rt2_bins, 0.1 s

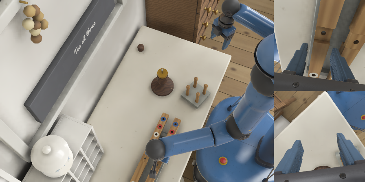R 307 -204 817, 5 9 -99, -87 50 0, 68. L 347 385 720, 0 -20 -98, 100 -1 0, 46. Base. Camera 157 808 2239, 24 -39 -89, -90 -42 -6

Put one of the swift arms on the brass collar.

0 128 128 128 128 128 128 70 128 128 125 128 128 128 131 128 128 128
